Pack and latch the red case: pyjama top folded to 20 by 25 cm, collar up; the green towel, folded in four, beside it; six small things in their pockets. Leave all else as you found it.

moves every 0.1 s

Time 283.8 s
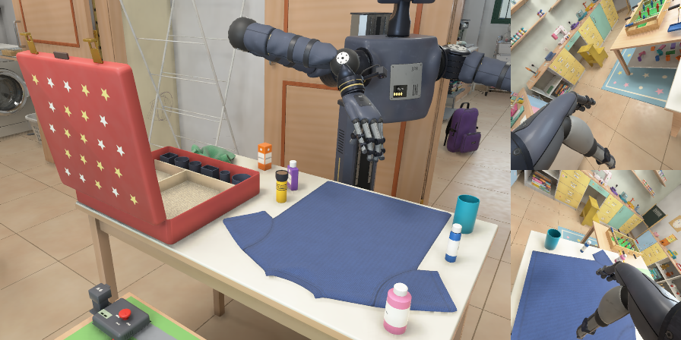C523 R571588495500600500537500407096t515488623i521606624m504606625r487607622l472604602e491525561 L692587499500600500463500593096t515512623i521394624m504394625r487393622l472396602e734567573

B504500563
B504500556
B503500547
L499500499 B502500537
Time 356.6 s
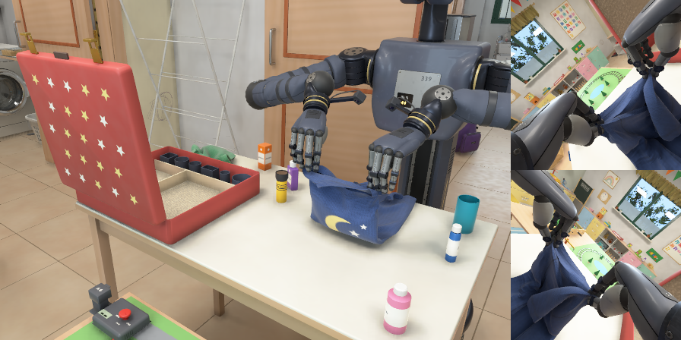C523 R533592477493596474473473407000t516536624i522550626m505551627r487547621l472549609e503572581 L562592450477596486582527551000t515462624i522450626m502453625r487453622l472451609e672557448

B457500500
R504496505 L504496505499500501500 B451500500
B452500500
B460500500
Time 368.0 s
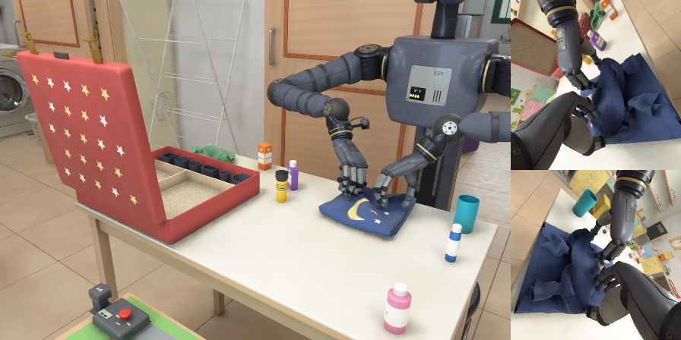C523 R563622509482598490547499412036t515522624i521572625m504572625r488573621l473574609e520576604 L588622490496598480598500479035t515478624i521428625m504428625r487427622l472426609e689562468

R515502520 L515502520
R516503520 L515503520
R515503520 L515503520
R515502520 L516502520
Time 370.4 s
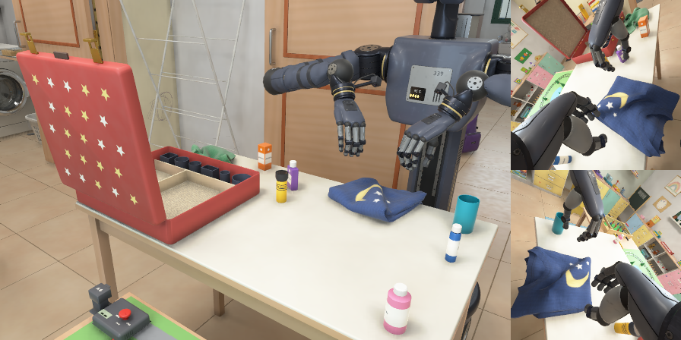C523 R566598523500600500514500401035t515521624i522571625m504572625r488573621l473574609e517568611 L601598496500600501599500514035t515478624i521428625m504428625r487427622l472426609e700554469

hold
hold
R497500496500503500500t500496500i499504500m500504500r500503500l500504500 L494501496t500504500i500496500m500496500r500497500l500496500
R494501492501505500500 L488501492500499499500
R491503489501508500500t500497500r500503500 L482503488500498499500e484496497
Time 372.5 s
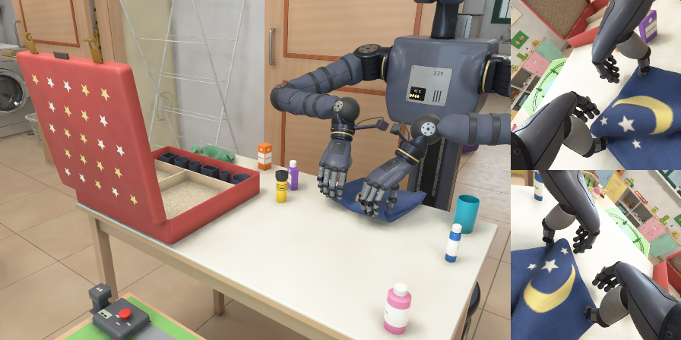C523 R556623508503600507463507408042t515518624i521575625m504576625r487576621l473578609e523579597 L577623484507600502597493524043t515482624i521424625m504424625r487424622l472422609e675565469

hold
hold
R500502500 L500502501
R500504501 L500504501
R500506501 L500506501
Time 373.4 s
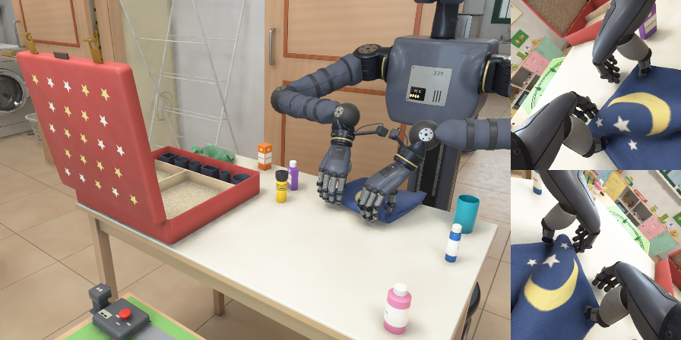C523 R557627509502600507461507408042t515518624i521575625m504576625r487576621l473578609e523581598 L577627485507600502597493525043t515482624i521424625m504424625r487424622l472422609e675567470

R501503500 L500504501
R500501500
hold
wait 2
R500501500 L500501501
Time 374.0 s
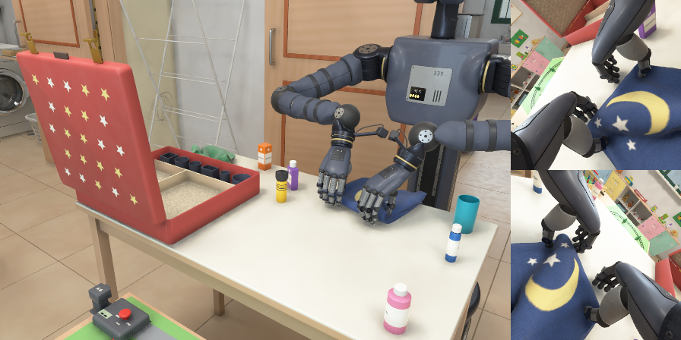C523 R557628509502600507461507408042t515518624i521575625m504576625r487576621l473578609e523581598 L577628485507600502597493524043t515482624i521424625m504424625r487424622l472422609e675568470

L500502501
R500502500t500499500 L500503500
Rt500499501 L500503500
L500503500t500499501
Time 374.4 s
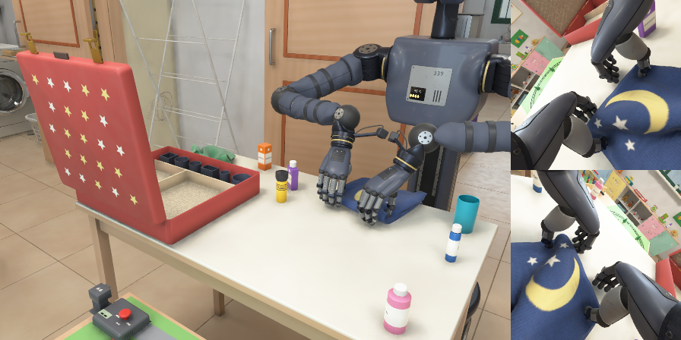C523 R557628509502600507461507408043t515518624i521575625m504576625r487576621l473578609e523581598 L577629485507600502597493524043t515482624i521424625m504424625r487424622l472422609e675568470

R500502500 L500503500
L501504500
hold
R500502500
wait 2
Lt501500499
Rt500505499i500497500m500496500r500496500l500496500 Lt501494499i500503500m500503500r500505500l500505500
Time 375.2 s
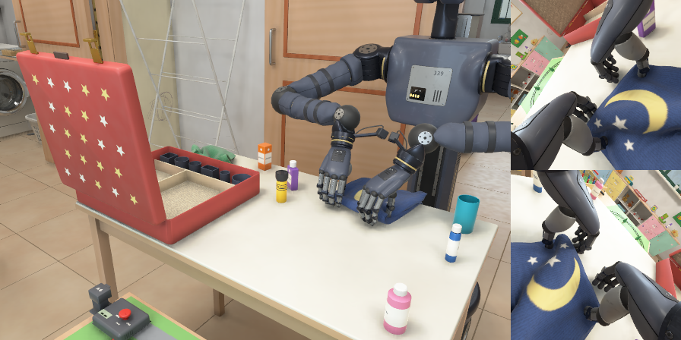C523 R557629509502600507461507408042t515518625i521575625m504576625r487576621l473578609e524582598 L577629485507600502597493524043t515482625i521424625m504424625r487424622l472422609e675569470

R500502501t500506499i500496500r500495500l500495500 Lt500494500i500504501m500504501r500506500l500506500
R501502502m500495500 L501503500t500495500r500506500
Ri500496500m500495500r500495500l500495500 L502503500t500495500i500504500m500504500r500506500l500505500
R500502501t500504500i500496500r500495500l500495500 L502503500t501501500i500507500m500506500r500506500l500505500
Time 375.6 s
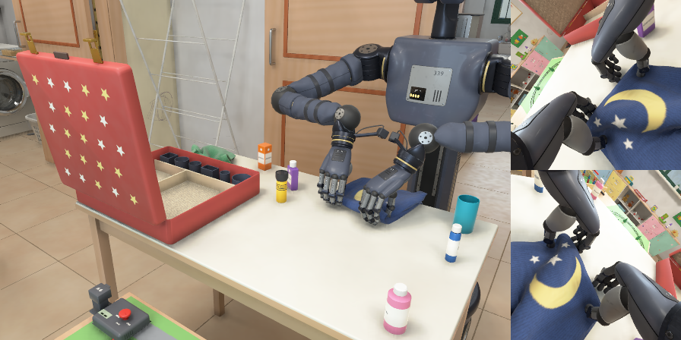C523 R557629510502600507461507408034t514522624i521571625m504570625r487571621l472573609e524582599 L577629486507600502597493524036t514479625i521428626m504428626r487431622l472428609e675569470

R500502502m500495500r500495500l500495500 L502503500r500506500l500505500
R500502502t501504500i501496500m500495500r500495500l500495500 L502503500i500506500m500505500r500506500l500505500
R500502502t501504500r500495500l500495500 L503503500i500507500m500505500r500506500l500505500
R501503502t500504500i500496500m500495500r500495500l500495500 L503503500i500507500m500505500r500506500l500505500
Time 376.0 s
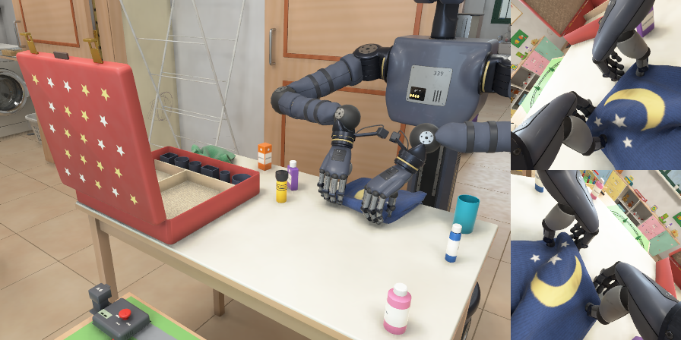C523 R557629510502600507461507408026t515525624i521567625m504564625r487564621l472566609e523582599 L578629486507600501597493524028t515479624i521436626m504435625r487439622l472435609e676569470

R501503502t500504500i500496500m500495500r500495500l500495500 L503504500i500507500m500505500r500506499l500505500
Rt500504500r500495500l500495500 L503504500t500502500i500507499m500505500r500506499l500505500
R500503502t500505500i500496500m500495500r500495500l500494500 L503503500i500507499m500505500r500506500l500505500
R501503502t500505500i500496500m500495500r500495500l500494500 L503503500i500507499m500505499r501505500l500505500
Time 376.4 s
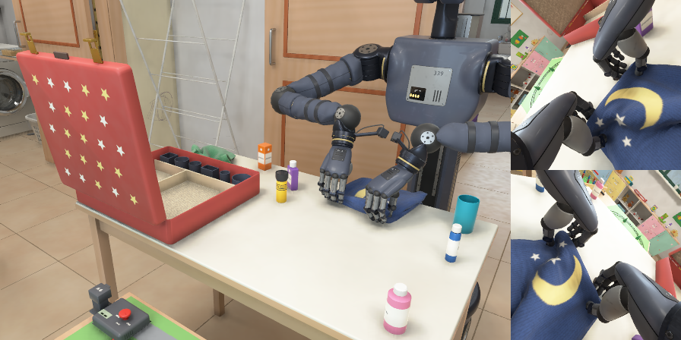C523 R558629511502600507461507408019t515528624i521563625m504559625r487558622l472560609e523582600 L579629486507600501597493524021t515478624i522443626m504441626r487446621l472441609e676569470

R501503502t500505500i500496500m500495500r500495500l500494500 L503504500m500506500r501505500l500505500
R501503502t500506500i500495500m500495500r500495500l501494500 L503504500i499505500m500505500r500505500l500505500
Rt501506500i500495500m500495500r500495500l501494500 L503503500i499505499m500505500r500504500l501505500
Rt501507500i500494500m500494500r500495500l501495500 Li500506499m500505500l501505500
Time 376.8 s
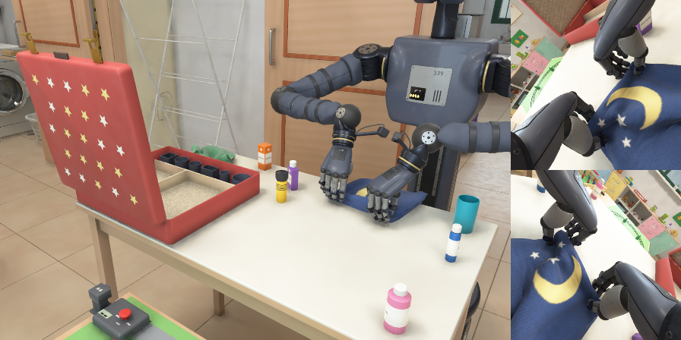C523 R558628512502600506461507408011t514531625i521559626m504555626r487552622l472552610e523582600 L579629486507600502597493524016t515479624i521447626m504447625r487452622l472447609e677569470

Rt501503499i500494499m500494499r500495500 Lm500505500
Ri500493499m500493499r500496500 Li500504499m500505500l500503500
Ri500493499 Lt501481497i499508497m500503498
L501504499t503466490i498515493m500507495
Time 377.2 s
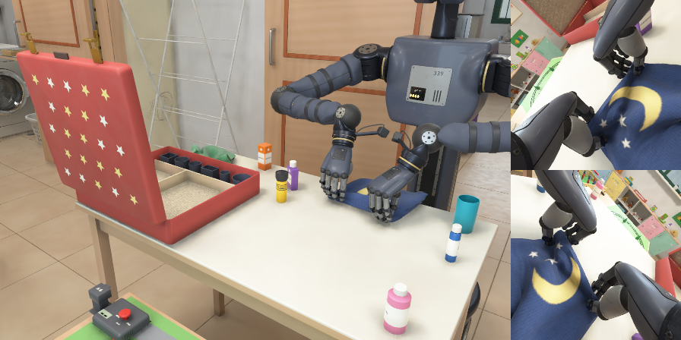C523 R558628511502600506461507408007t515530625i522554626m503550626r487548622l473549609e523582600 L579629486507600502597493524010t515478624i521452625m504453625r488453622l472451609e677569470

Ri499493499 Lt505456483i497521489m501509494
Ri499495499 Li497521489m501510495
Rt502519495i499491497m501494497 Lt505462483
Rt503533487i498483492m501490494 Lt505462482m503510495
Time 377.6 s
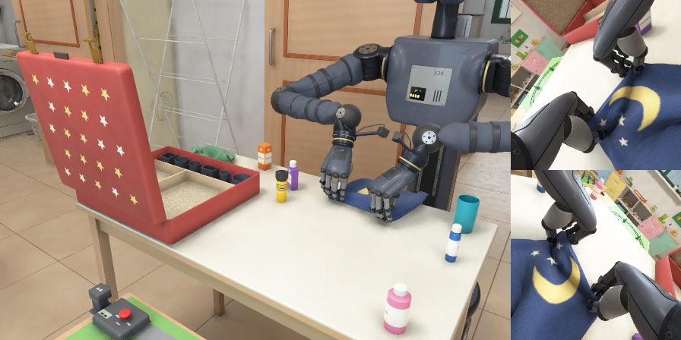C523 R558628511502600506461507408005t515531625i521552626m504549626r487547622l473549609e523582600 L580629486507600502597493524002t515470624i521452625m503454624r488453622l472451609e677569470

Rt505542479i498478488m502487492 Lt505461482
Rt505542479i497478489
Lt505460482
R499502500500500500500m503487493 L500503498
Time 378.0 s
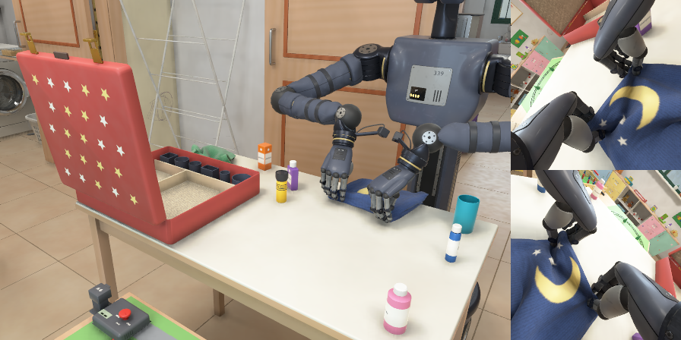C523 R558628512502600506461507408002t514533624i521552626m502549626r487547622l473549609e523582600 L580629486507600502597493524002t515470624i522452625m502454625r488453622l472451609e677569470

R497498498499500500500 L499498496
R495492495498499500500i498476488 L498493494499499502500
R494485492498499501500m501485492 L496485492499498503500
R494480491497499501500 L496479492499498503500
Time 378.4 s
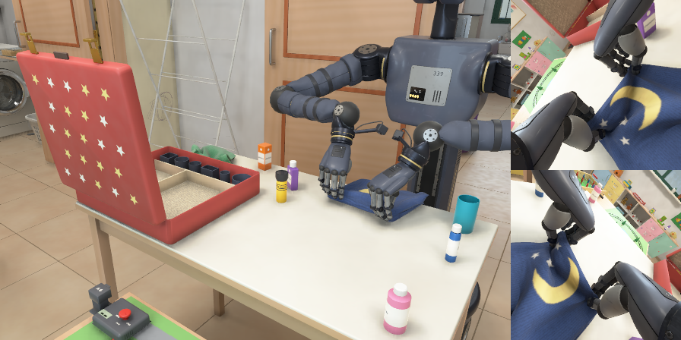C523 R557625510502600504462505408002t515534624i521552626m505551627r487547622l473549609e523581600 L579626485505600501597495526001t516469624i522451625m502453625r488453622l472451609e678568469

R494478490496498501500 L496477491499498504500
R493478490495498502500 L496478491498498505500
R493479490495498502500 L496478491498498505500
R493479490495498502500 L496478491499497505500
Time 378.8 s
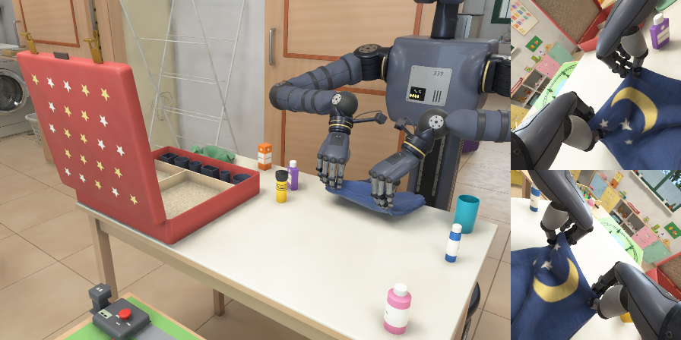C523 R554616505499600497465497406002t515534624i521552626m504551627r487547622l473549609e522577599 L576616481498600499596502529001t516469624i522451625m502453625r488453622l472451609e679565469

R494478491496498502500 L496478491499497505500
R494478491496498502500 L497477491498498505500e503491499
R494478490495498501500 L497477491498498504500e503490499
R494480491495498501500 L497479491499498504500e502490499
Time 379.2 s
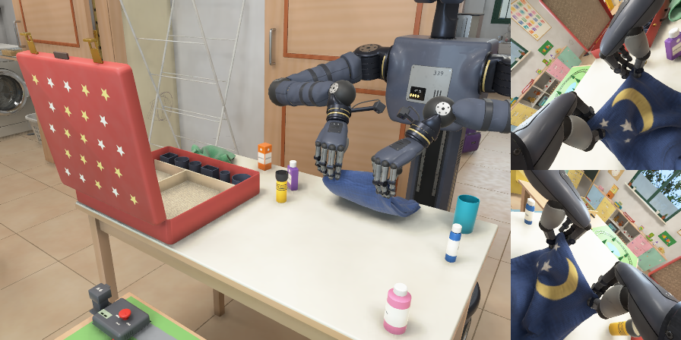C523 R551606500497600491468490406002t515534624i521552626m504551627r487547622l473549609e521574598 L575606477491600496594510532001t516469624i522451625m502453625r488453622l472451609e681561468

R495484493496498501500 L498483493499498504500
R497490495498499501500 L499489496
R498494498 L499494498500499501500
hold
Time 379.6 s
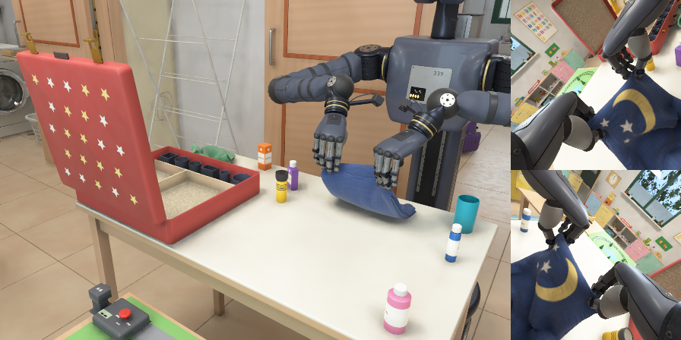C523 R549601498496599487469487406002t515534624i521552626m504551628r487547622l473549609e521572597 L574601474488599495593513534001t516468624i522451625m502453625r488453622l472451609e682559468

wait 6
R500500500
hold
hold
hold
hold
R500492500498500501500e498495502 L501492500499500502500
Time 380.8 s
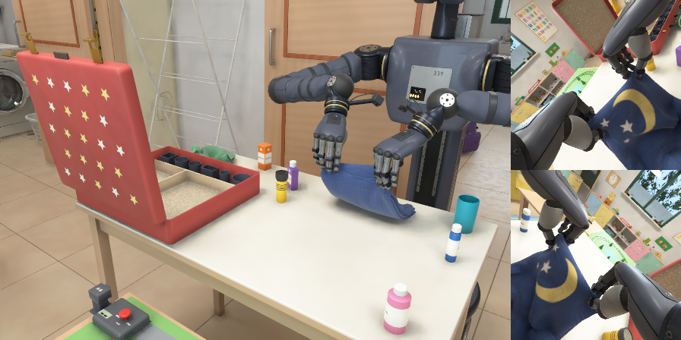C523 R549601498496599487469487406002t515534624i521552626m504551628r487547622l473549609e521572598 L574601474488599495593513534001t516468624i522451625m502453625r488453622l472451609e682559468

R499484499497499501500e497492503 L501483500499499503500
R499476499496499501500e497490502 L501475501498498504500
R499472499495499501500 L501472501498498505500
R498470498495498502500 L501470501498498505500
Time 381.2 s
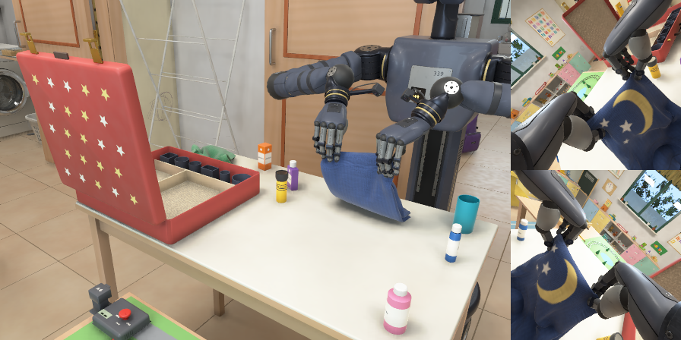C523 R549592497495598481471480406002t515534624i521552626m504551628r487547622l473549609e520568598 L574592475482598492591520536001t516468624i522451625m502453625r488453622l472451609e683556468

R499470498495498502500 L501469500498498505500
R499469499495498502500 L501469501498498505500
R500470500495498502500 L501469501498499505500
R500470501494499501500 L501470502498499505500
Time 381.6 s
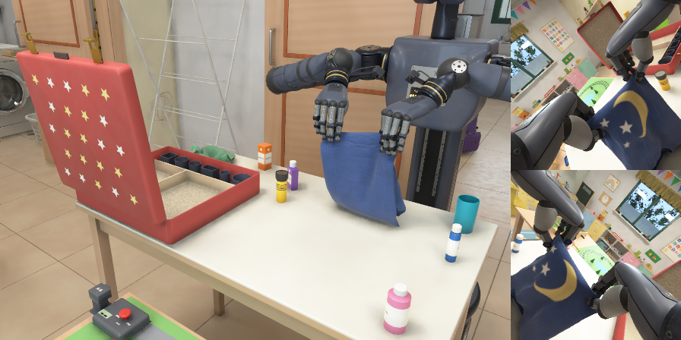C523 R548579496492596473475472407002t515535624i521552626m504551628r487547622l473549609e519564598 L574579475475596489588528538001t516468624i522450625m502453625r488453622l472451609e685553468

R500470501495499501500 L501470501499498505500e504488500
R500469501496499501500 L502470501499498504500e501485501
R500470501496499501500 L502469501498499504500
R501470501496500501500e499485500 L502469502498499504500
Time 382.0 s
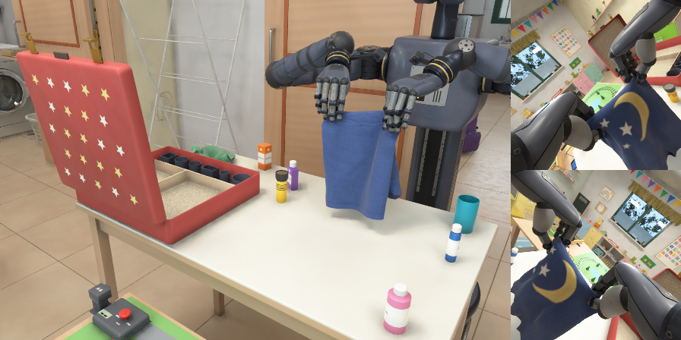C523 R548565496491594467476466409002t515535624i521552626m504551628r487547622l473549609e518559598 L574565475469594485585535539001t516468624i522450625m502453625r488453622l472451609e686547468

R501470501496500501500 L502470502499499503500
R501470502496499501500 L502470503499499503500
R501470503496499501500 L502471503498499503500
R501469503496500501500 L502469503498499504500
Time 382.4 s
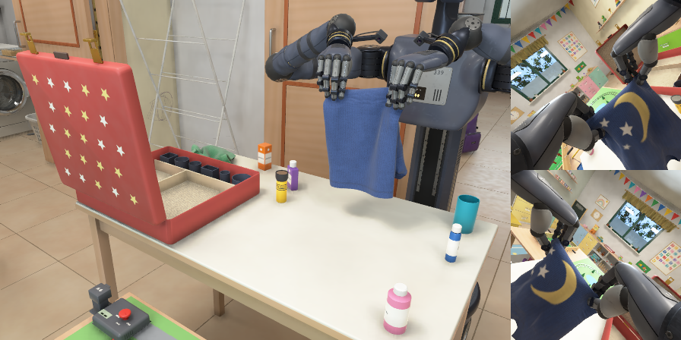C523 R549552497490592461477460411002t515535624i521552626m504551628r487547622l473549609e518553598 L575552476464592483583540539001t516468624i522450626m502453625r488453622l472451609e686542469

R502471503497500501500 L503471503499500504500
R502477502497499501500 L503477502499500503500
R502485501 L502485501
R500493501499500500500 L500493501
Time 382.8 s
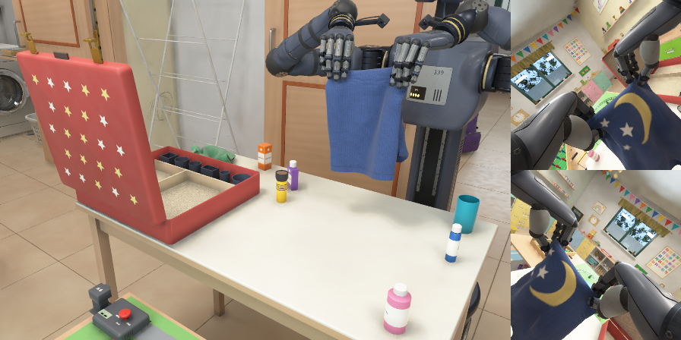C523 R550542497489590457479456413002t515535624i521552626m504551628r487547622l473549609e519549597 L576542477461590481581544539001t516468624i522450626m502453625r488453622l472451609e686539469

hold
hold
hold
hold
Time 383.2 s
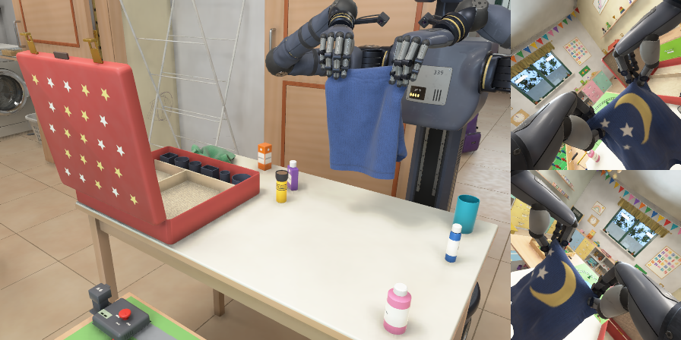C523 R549542498489590457478456413002t515535624i521552626m504551628r487547622l473549609e519549597 L576542477461590481581544539001t516468624i522450626m502453625r488453622l472451609e685538469

hold
hold
L500499500
B500500498
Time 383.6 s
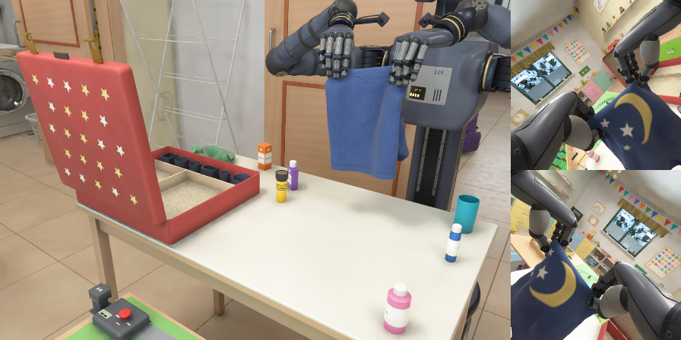C523 R549542498489590457478456413002t515535624i521552626m504551628r487547622l473549609e519549597 L575542477461590481581544539001t516468624i522450626m502453625r488453622l472451609e685538469

B501500493
B501500484
B502500473
L499500501 B503500464
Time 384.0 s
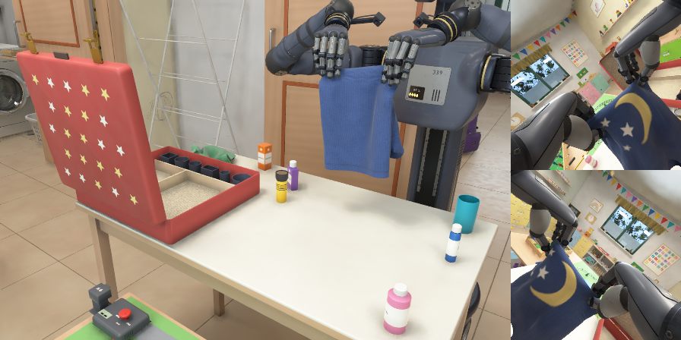C523 R545542502487590458475456414002t515535624i521552626m504551628r487547622l473549609e518549603 L570542480460590483583544535001t516468624i522450626m502453625r488453622l472451609e679538467

R499500502 L499500502 B504500456
L499500501 B504500449
L499500501 B504500442
R500499501t506539480 B505500436
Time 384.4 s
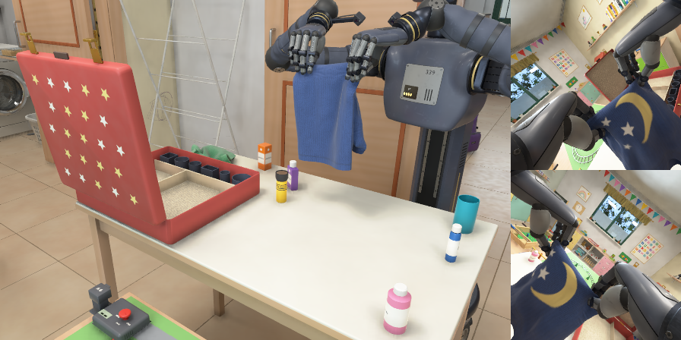C523 R530542518481590460462456419002t514535624i521552626m504551628r487547622l473549609e519549622 L551542493458590489587544523001t516468624i522450626m502453625r488453622l472451609e658538464

B505500431
R499500501 B506500426
B506499422
L500499501 B506499419
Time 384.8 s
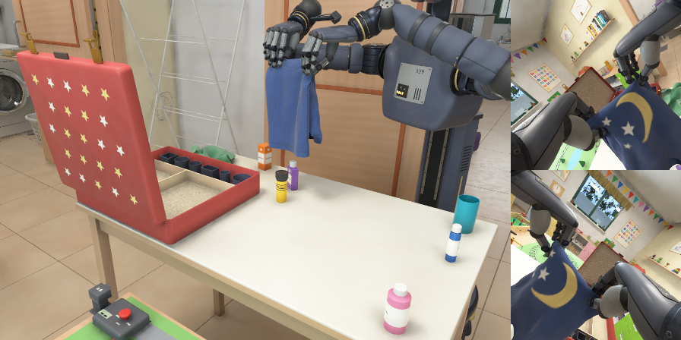C523 R513542545473590465445456429002t514535624i521552626m504552628r487547622l473549609e526549649 L529542516456590499590544503001t516467624i522450626m502453625r488453622l472451609e626538464

B506499418
R501499501 L501499501500500501500 B506499418
B506499419
B506499421
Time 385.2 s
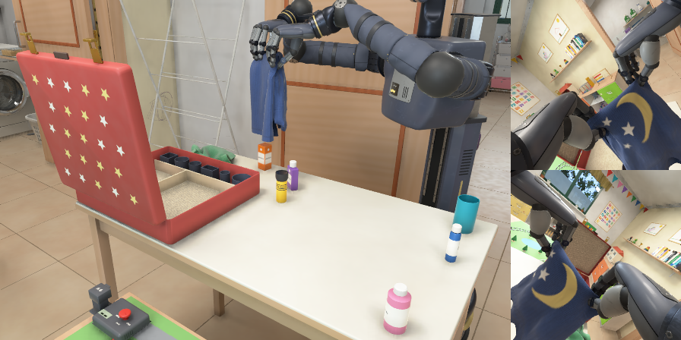C523 R502542579465590473429456445002t514535624i521552626m504552628r487547622l473549609e540549677 L510542547457590509588544481000t517467624i522450626m502454625r488453622l472451609e592538473

R501499500500501500500 B506499424
B506500427
B506500432
B505500438
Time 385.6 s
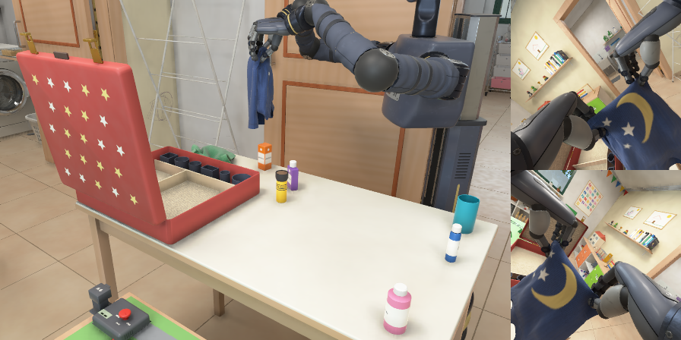C523 R500542608460590480420456460002t514535624i521552626m504552628r487547622l473549609e558549698 L501542575460590518582544464000t517467624i522450626m503454625r488453622l472451609e563538488

B504500444
B504500451
R500500499 L501499498 B503500459
B502500468
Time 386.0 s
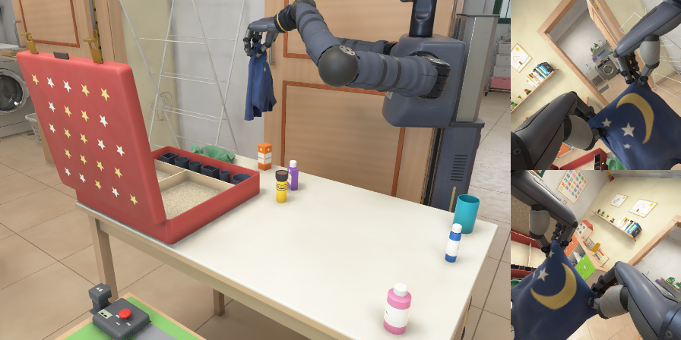C523 R502542633457590487414456475002t513535624i521552626m504552628r487547622l473549609e573549710 L498542600463590524575544450000t517467624i522450626m503454625r488453622l472451609e546538501

B502500477
R501499498 B501500486
L500500498 B502500495
B509500500
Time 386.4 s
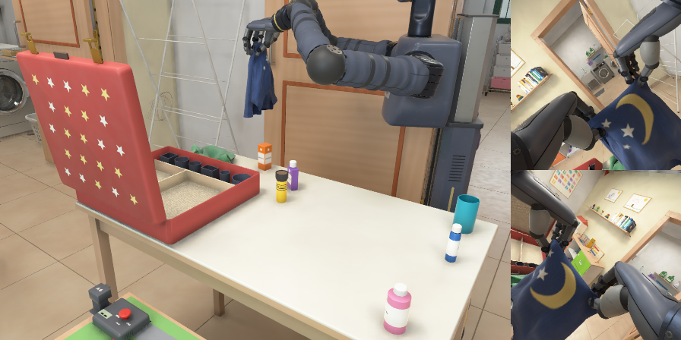C523 R504542640457590490413456479002t513535624i521552626m504552628r487547622l473549609e577549713 L497542607464590526572544447000t517467624i522450626m503454625r488453622l472451609e541538506

B521500501
B535500500
R495503502500499499500 B547500500
B556500500
